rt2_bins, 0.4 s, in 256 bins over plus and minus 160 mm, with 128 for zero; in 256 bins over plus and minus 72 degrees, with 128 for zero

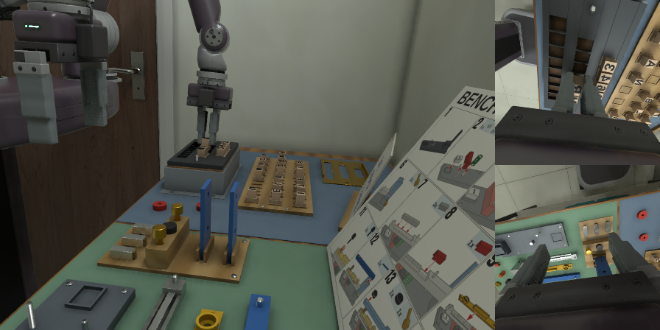R 281 -226 199, 0 0 -100, -1 100 0, 94. L 349 169 97, -5 -7 -100, 100 1 -5, 16. Base. Camera 551 -617 292, -12 95 -30, 99 15 5

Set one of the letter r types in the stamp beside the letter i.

0 128 128 128 128 128 128 0 127 127 127 128 128 128 255 128 128 128
